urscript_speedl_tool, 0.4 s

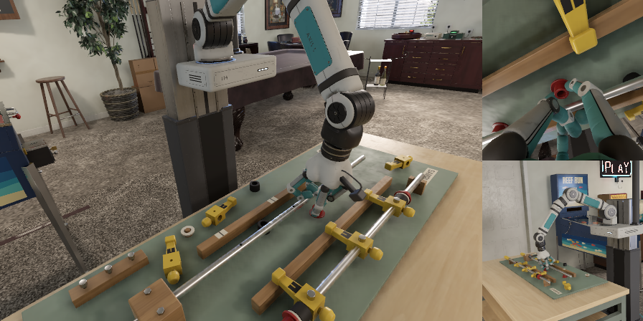R 164 408 514, -14 98 11, -78 -17 60, 39, tips 0 28 100, 18 -5 150, 16 22 108, -16 22 108, -18 -4 150. Base. Camera 452, -3 47 88, 100 6 0

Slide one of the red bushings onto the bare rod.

speedl(in_tool([-0.012, 0.022, -0.079, 0.00, 0.01, -0.06]), a=5)
rq_move(193)
set_thumb([0.000, 0.000, 0.000])
set_index([0.000, 0.000, 0.000])
set_middle([0.000, 0.000, 0.000])
set_ring([0.000, 0.000, 0.000])
set_little([0.000, 0.000, 0.000])
set_base([0.000, 0.000, 0.000])
